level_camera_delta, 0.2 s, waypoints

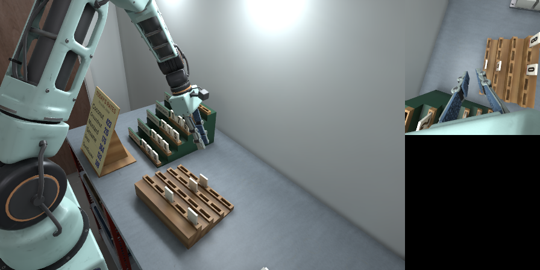R 21 497 656, 37 92 -15, -37 0 -93, 22. Base. Camera 1511, 3 58 81, 100 -5 0

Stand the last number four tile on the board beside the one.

R505550445499546500500 B500500500
